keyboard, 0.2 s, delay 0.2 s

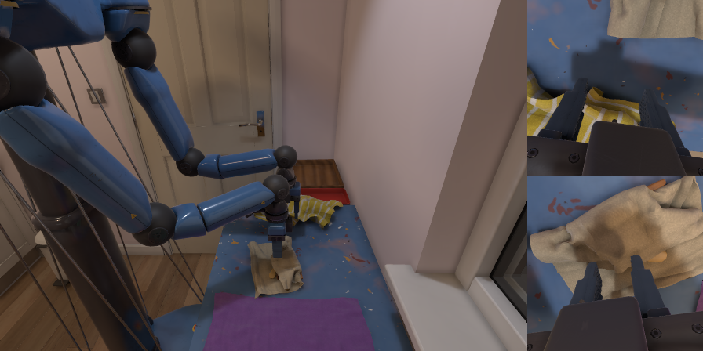R 15 621 645, 0 100 0, -6 0 -100, 35. L 52 596 787, 0 100 0, -100 0 9, 60. Base. Camera 1504, -2 48 87, 100 5 0

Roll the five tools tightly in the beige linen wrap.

R> a3 f11 s2 e6 x7
